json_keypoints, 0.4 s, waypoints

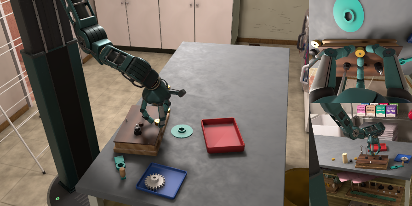R 511 28 69, -1 0 -100, 1 -100 0, 33, tips 0 -25 153, 21 12 152, -21 12 152. Base. Camera 1213 -666 747, -61 59 -52, 73 68 -7
{"arm": {"points": [511.6, 28.7, 188.6, 510.6, 54.4, 68.4, 511.1, 1.8, 68.7], "thumb": [0.0, -24.8, 152.6], "index": [21.5, 12.4, 152.2], "middle": [-21.0, 12.1, 151.8]}, "base": [0.0, 0.0, 0.000]}

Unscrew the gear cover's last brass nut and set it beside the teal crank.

{"arm": {"points": [510.2, 28.5, 188.7, 530.2, 45.1, 68.6, 488.9, 12.0, 68.8], "thumb": [0.0, -24.9, 152.6], "index": [21.8, 12.0, 152.2], "middle": [-21.0, 12.0, 151.7]}, "base": [0.2, 0.0, 0.000]}
